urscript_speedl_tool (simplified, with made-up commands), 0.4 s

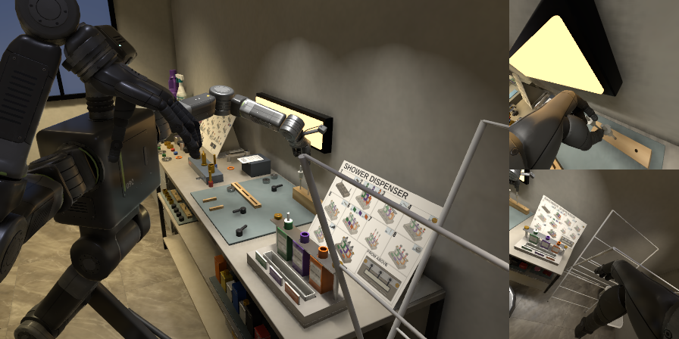R -158 187 551, 0 100 0, 97 0 24, 96, tips 15 -12 123, 21 106 124, 4 106 125, -13 107 122, -28 104 102. L 196 542 1391, 19 98 5, -23 9 -97, 8, tips 15 -31 124, 15 -64 126, 6 -43 74, -9 -40 66, -22 -39 60. Base. Camera 736, -1 37 93, 100 2 0

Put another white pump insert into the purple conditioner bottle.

right: speedl(in_tool([0.000, 0.000, 0.000, 0.00, 0.00, 0.00]), a=5)
right: rq_move(0)
right: set_thumb([0.000, 0.000, 0.000])
right: set_index([0.000, 0.000, 0.000])
right: set_middle([0.000, 0.000, 0.000])
right: set_ring([0.000, 0.000, 0.000])
right: set_little([0.000, 0.000, 0.000])
left: speedl(in_tool([0.004, -0.014, 0.009, 0.01, 0.00, -0.03]), a=5)
left: rq_move(234)
left: set_thumb([0.000, 0.000, 0.000])
left: set_index([0.000, 0.000, 0.000])
left: set_middle([0.000, 0.000, 0.000])
left: set_ring([0.000, 0.000, 0.000])
left: set_little([0.000, 0.000, 0.000])
set_base([0.000, 0.000, 0.000])
